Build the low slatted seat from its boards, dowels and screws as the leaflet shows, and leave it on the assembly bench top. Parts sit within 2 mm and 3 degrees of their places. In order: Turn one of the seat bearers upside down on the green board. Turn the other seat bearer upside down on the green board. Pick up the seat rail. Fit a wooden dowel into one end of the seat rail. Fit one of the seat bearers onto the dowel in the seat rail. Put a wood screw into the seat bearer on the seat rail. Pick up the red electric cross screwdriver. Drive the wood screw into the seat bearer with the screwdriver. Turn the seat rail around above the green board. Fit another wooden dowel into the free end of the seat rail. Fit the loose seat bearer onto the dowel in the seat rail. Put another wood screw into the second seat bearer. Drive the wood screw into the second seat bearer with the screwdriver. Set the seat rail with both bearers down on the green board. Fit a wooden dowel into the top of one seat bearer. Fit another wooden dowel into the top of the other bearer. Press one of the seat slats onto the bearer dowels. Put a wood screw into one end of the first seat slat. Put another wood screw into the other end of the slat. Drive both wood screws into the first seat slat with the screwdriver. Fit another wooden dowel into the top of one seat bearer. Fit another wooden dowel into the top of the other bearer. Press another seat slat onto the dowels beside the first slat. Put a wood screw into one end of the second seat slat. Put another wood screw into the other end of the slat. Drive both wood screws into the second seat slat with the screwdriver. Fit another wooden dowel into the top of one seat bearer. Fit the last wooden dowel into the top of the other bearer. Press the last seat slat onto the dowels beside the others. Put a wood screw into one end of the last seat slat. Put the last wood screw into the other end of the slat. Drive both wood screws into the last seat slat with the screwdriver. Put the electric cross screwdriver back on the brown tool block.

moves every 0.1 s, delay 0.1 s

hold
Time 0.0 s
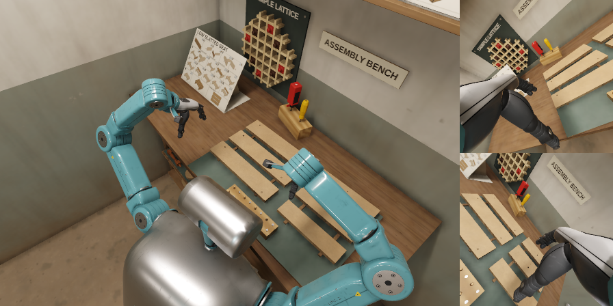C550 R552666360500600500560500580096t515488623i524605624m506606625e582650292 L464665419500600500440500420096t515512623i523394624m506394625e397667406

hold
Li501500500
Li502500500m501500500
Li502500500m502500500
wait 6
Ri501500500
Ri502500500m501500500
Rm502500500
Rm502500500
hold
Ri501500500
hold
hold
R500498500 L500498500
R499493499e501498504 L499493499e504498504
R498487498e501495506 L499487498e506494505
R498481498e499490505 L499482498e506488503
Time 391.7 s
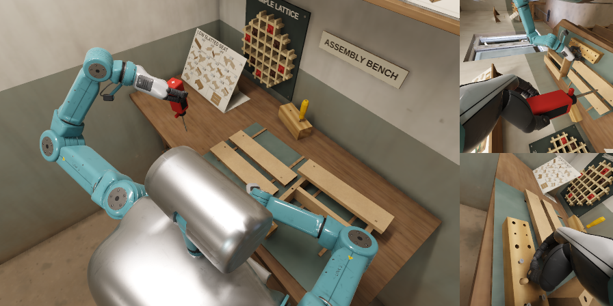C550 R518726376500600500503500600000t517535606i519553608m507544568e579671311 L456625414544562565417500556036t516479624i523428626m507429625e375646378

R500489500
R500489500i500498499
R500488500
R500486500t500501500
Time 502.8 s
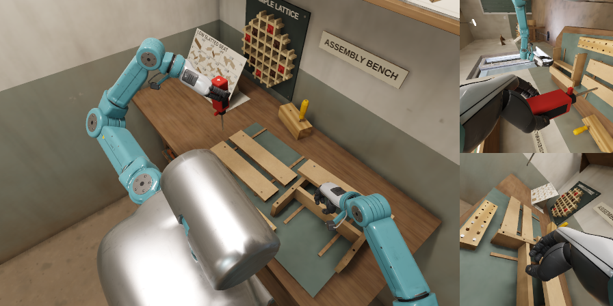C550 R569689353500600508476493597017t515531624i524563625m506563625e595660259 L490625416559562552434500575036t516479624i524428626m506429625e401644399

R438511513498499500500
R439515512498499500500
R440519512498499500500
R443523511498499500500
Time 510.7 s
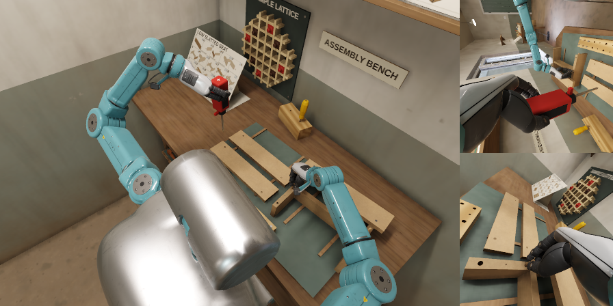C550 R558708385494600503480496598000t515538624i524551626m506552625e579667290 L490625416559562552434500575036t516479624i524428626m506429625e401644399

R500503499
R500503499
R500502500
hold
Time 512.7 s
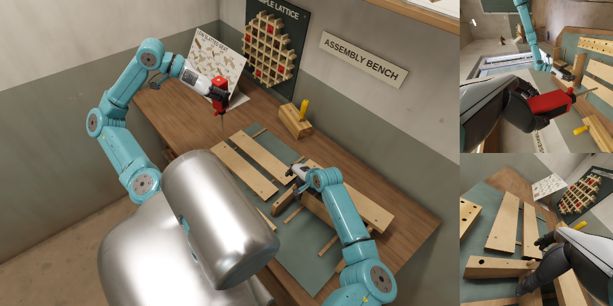C550 R558709385494600503480496598091t515494625i524600626m507600626e579667290 L490625416559562552434500575036t516479624i524428626m506429625e401644399

R500499500
hold
R500496500
R500493500
R500487500
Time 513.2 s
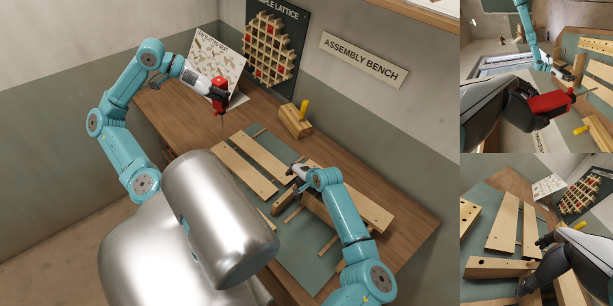C550 R558708385494600503480496598093t515493625i524601626m507601626e579667290 L490625416559562552434500575036t516479624i524428626m506429625e401644399

R500481499
R503481499500504500500
R508485498500511500500
R514490497499518500500
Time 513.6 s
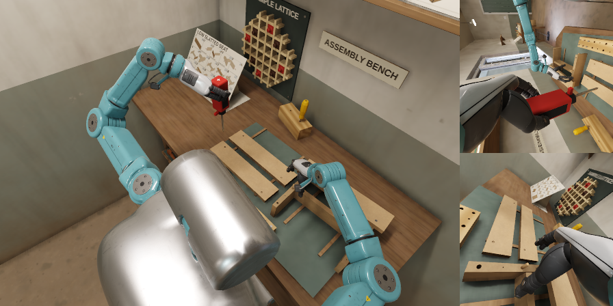C550 R558701385495600503482496598093t515493625i524601626m507601626e580664290 L490625416559562552434500575036t516479624i524428626m506429625e401644399

R518492495499523500500
R522493494499526500500
R526495493498528499500
R529497493498529499500e504491497
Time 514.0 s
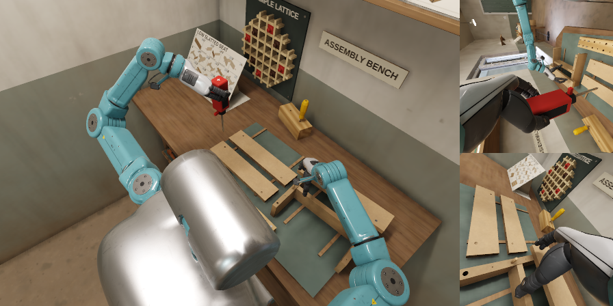C550 R566698383495600503513497599093t515493625i524601626m507601626e582661288 L490625416559562552434500575036t516479624i524428626m506429625e401644399

R531499493499529500500
R532501492499529500500
R533503492499529499500
R534504492499529499500
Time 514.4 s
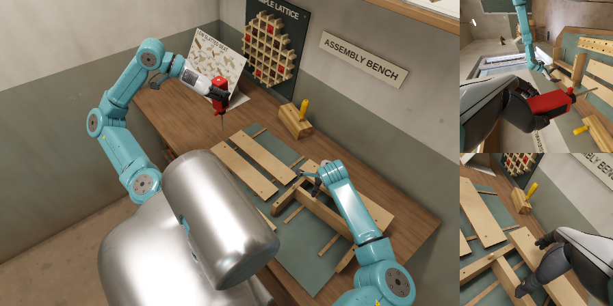C550 R579697380497600503552499585093t515493625i524601626m506601626e584659287 L490625416559562552434500575036t516479624i524428626m506429625e401645399

R534505492499529499500
R535505491498528499500
R534505491498528499500
R532504492499527499500e492494512
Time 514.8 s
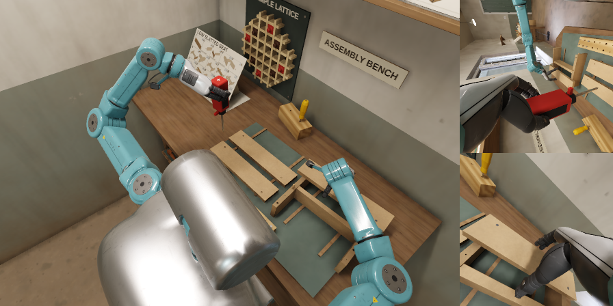C550 R593699377499600502582500557093t515493625i524601626m506601626e582659289 L490625416559562552434500575036t516479624i524428626m506429625e401645399

R529503493499525499500
R526501494499522499500
R521502495499519500500
R514501496500513500500
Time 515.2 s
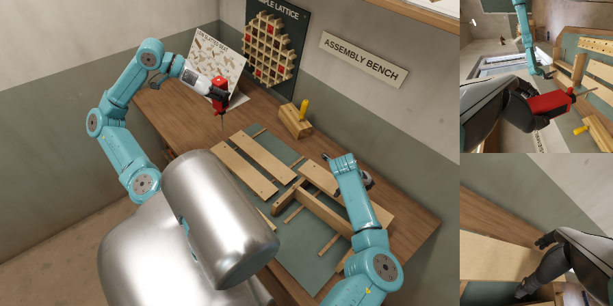C550 R606700374500600500597500523093t515493625i524601626m506601626e578656294 L490625416559562552434500575036t516479624i524428626m506429625e401644399

R506500498500506499500
hold
hold
hold
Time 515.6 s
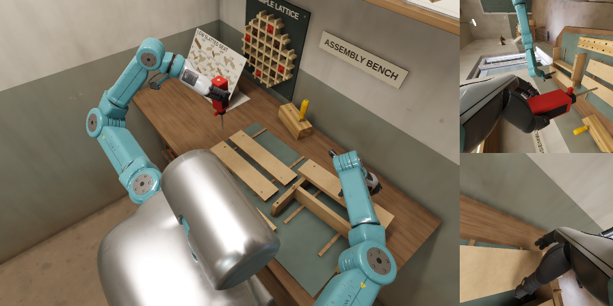C550 R609701373500600500599500511093t515493625i524601626m506601626e576656296 L490625416559562552434500575036t516479624i524428626m506429625e401644399

B500500504
B500501514
B500501527
B501502540
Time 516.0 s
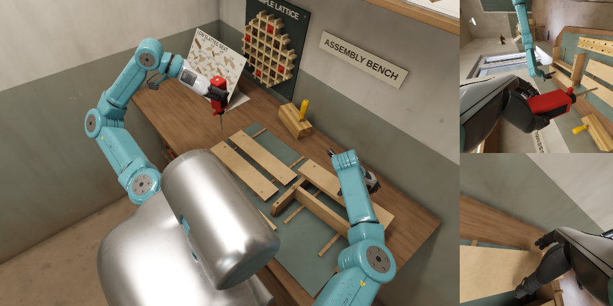C550 R608701375500600500599500513093t515493625i524601626m506601626e576656298 L488625417558562553433500574036t516479624i524428626m506429625e399644398

B501502551
B501503561
B501503568
B501503572
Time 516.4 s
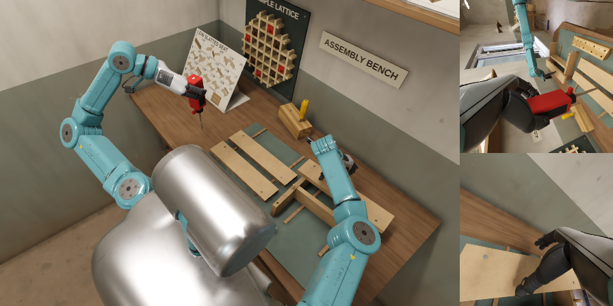C550 R592701395500600500596500528093t515493625i524601626m506601626e572656314 L467625419550562561422500563036t516479624i524428626m506429625e382644386

B501503574
B501503574
B501503572
B501503566
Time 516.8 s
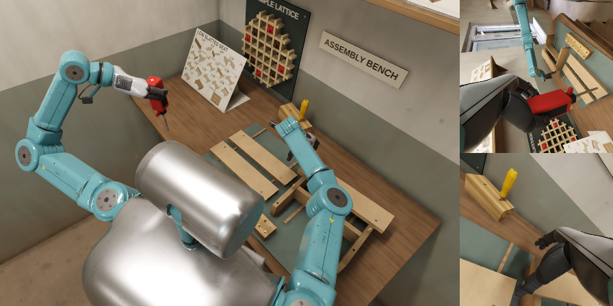C550 R560701423500600500586500551093t515493625i524601626m506601626e559656342 L433625414533562572409500542036t516479624i524428626m506429625e356644359

B501503558
B500502548
B500502536
B500501523
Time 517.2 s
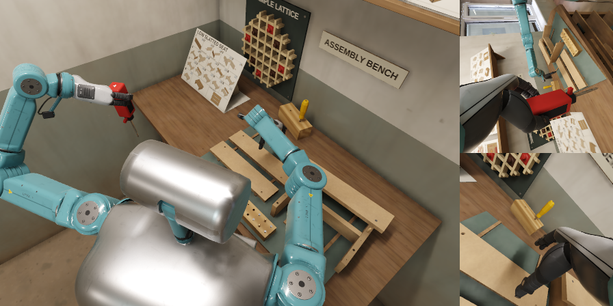C550 R537701435500600500577500563093t515493625i524601626m507601626e550656353 L413625408522562576404500528036t516479624i524428626m506429625e347644345

B501500510
hold
hold
hold
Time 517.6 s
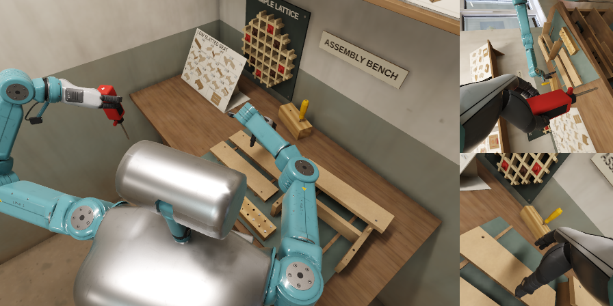C550 R531701438500600500575500567093t515493625i524601626m506601626e547656357 L407625405519562577403500523036t516479624i524428626m506429625e345644340

hold
hold
hold
R502512500
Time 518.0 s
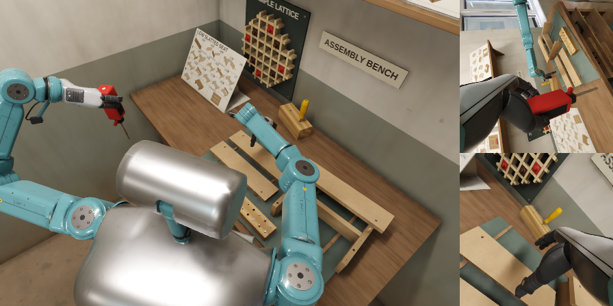C550 R531701438500600500575500567093t515493625i524601626m506601626e547656357 L408625405519562577403500524036t516479624i524428626m506429625e345644340

R503525499
R504533499
R504533499500501500500
R503530499
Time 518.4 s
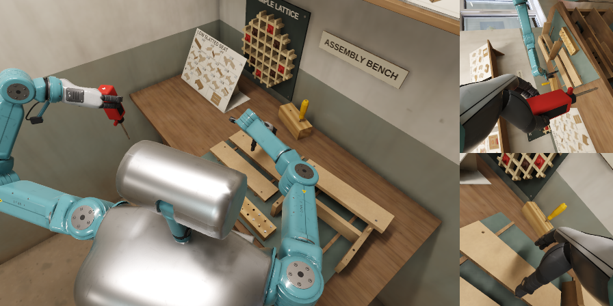C550 R532709438500600500575500566093t515493625i524601626m506601626e548660356 L408625405519562577403500523036t516479624i524428626m506429625e345644340

R502525499
R501515500
hold
hold
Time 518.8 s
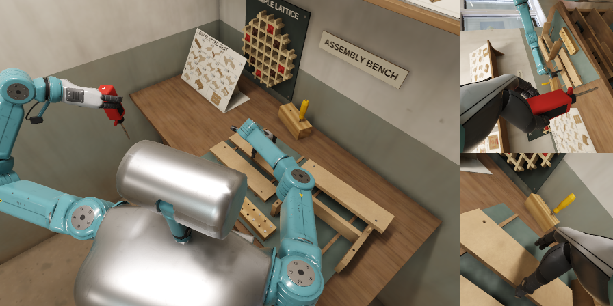C550 R533720438500600500575500566093t515493625i524601626m506601626e546666355 L408625405519562577403500523036t516479624i524428626m506429625e345644340

hold
R500511500
R500523500
R500526499
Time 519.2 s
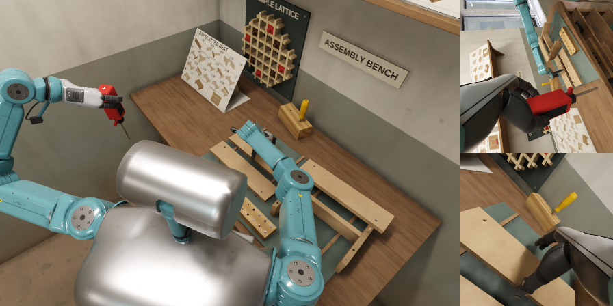C550 R533723438500600500575500566093t515493625i524601626m506601626e546666355 L408625405519562577403500523036t516479624i524428626m506429625e345644340

R500520500
R500512500
hold
hold
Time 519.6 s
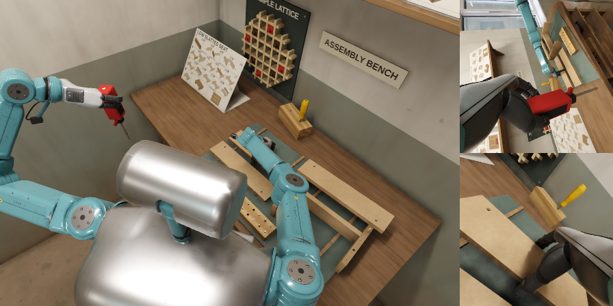C550 R533730438500600500575500566093t515493625i524601626m506601626e543670355 L408625405519562577403500523036t516479624i524428626m506429625e345644340

hold
Rt501504500i500498500m500496500
hold
Rm500496500
Rt500503500i500498499m500495500
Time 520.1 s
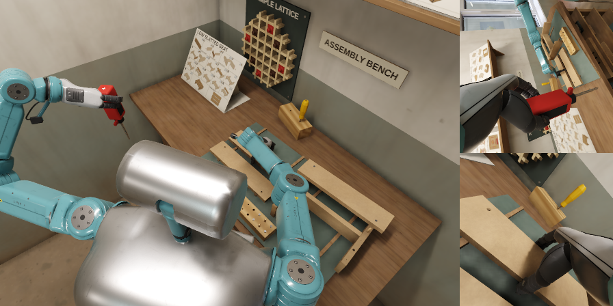C550 R533730438500600500575500566086t515497625i523599626m506598626e543670355 L408625405519562577403500523036t516479624i524428626m506429625e345644340

Rt500504500i500497500
Rt500499500i500497500m500495500
Ri500496500m500495500
Rm500495500
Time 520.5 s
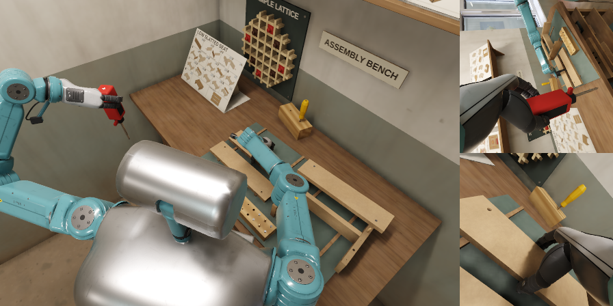C550 R533730438500600500575500566081t515497625i523595626m506592625e543670355 L408625405519562577403500523036t516479624i524428626m506429625e345644340

Ri500497500m500499500
Ri500497500m500501500
Ri500497500
Ri500497500
Rt500507501i500499500m500496500
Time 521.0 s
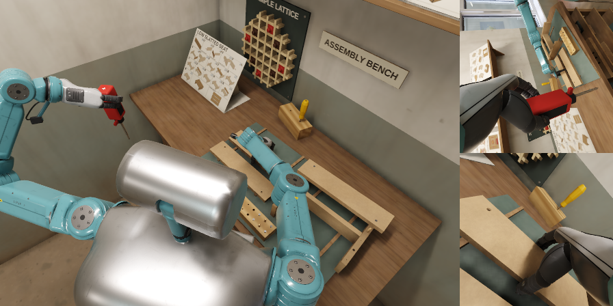C550 R533730438500600500575500566080t515496625i523591626m506591626e543670355 L408625405519562577403500523036t516479624i524428626m506429625e345644340

Rt501523501i500491500m500489499
Rt501537498i499483499m500482497
Rt502540497i499480499m499480496
Rt502540496i499479499m499479496
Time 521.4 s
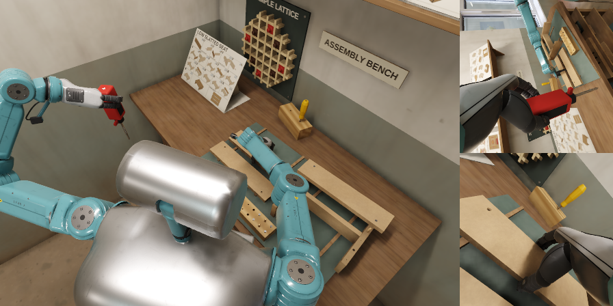C550 R533730438500600500575500566074t515500625i523590626m507590625e543670355 L408625405519562577403500523036t516479624i524428626m506429625e345644340

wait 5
R500495500
R500486500
R497475503
R494467507e495479506
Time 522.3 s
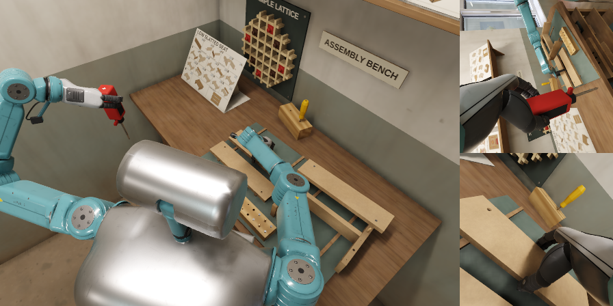C550 R532728438500600500575500566073t515501625i524589626m506589625e544670355 L408625406519562576403500523036t516479624i524428626m506429625e345644340

R491458509e492470508
R493449508e495467506
R495446499500496500500e512472502
R496449485501489499500e535479496
